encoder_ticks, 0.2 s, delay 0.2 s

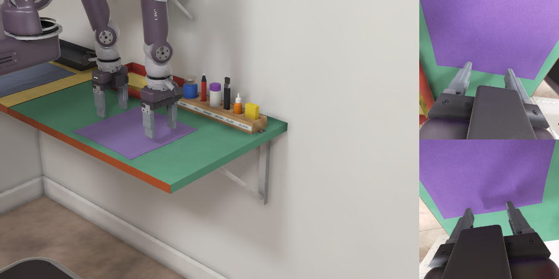R joints 23 38 58 80 2 4 -114, 341 -308 41, 0 0 -100, 100 -3 0, 70. L joints -46 57 32 73 1 17 -46, 344 -104 40, 0 0 -100, -100 2 0, 70. Torso joints 815. Base. Camera -726 -1430 767, 67 59 -44, 66 -75 0
2308,2479,2708,2964,2076,2090,754,70,1528,2697,2416,2881,2055,2247,1523,70,815,0,0,2048

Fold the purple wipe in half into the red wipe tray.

2302,2512,2711,2939,2079,2078,758,70,1524,2733,2409,2851,2056,2246,1525,70,815,0,0,2048
